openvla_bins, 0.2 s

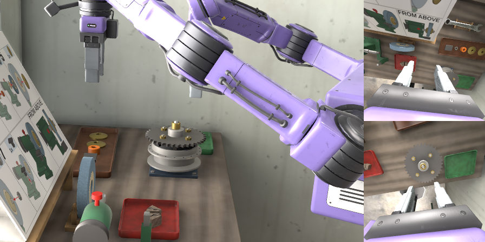R 34 -77 1477, -7 95 30, 1 -30 95, 50. L -184 -101 1278, -6 95 30, 1 -30 95, 53. Camera 585, 6 -95 -30

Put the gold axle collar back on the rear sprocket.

129 128 128 128 128 128 136 128 128 128 128 128 128 145
